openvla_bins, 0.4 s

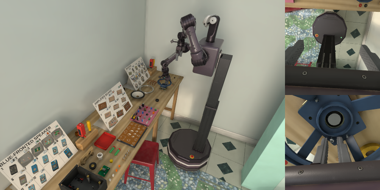R 304 -139 2167, 19 73 65, -51 -50 70, 17. L 355 -368 1709, -3 83 56, 48 -48 73, 110. Base. Camera 1964, 3 -82 -57

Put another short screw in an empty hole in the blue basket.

134 101 117 127 126 127 39 128 128 128 128 128 128 255 128 128 128
